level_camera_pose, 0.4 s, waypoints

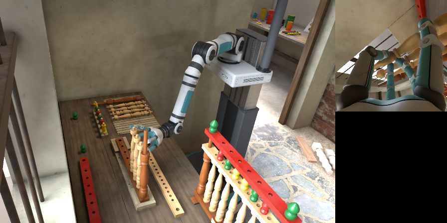R -88 807 991, -73 2 -68, 68 -2 -73, 21, tips 0 -18 145, 90 -29 145, 12 14 146, -13 14 146, -89 -29 145. Base. Camera 1004, 4 52 85, 100 -7 0
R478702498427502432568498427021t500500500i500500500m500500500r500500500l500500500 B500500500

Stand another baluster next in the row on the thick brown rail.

R478703498427502432568498427006t500525484m493482488r507482489
